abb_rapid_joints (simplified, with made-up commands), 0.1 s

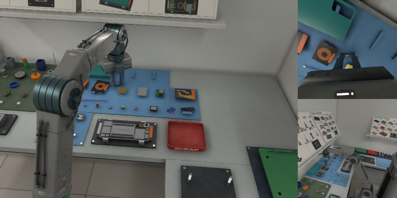R joints 14 24 -10 73 4 84 -44, 563 -193 14, 0 0 -100, 35 -94 0, 24. Torso joints 159. Base. Camera -253 -221 666, 73 -9 -67, -10 -99 3
MoveAbsJ [14.2,23.9,-10.3,72.8,4.2,83.7,-44.3], v10, fine, tool0;
g_MoveTo 24.2;
Set_torso [159.3];
Set_base [0.0,0.0,0.0];

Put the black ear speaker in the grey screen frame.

g_MoveTo 19.2;
Set_base [-0.1,0.0,0.0];
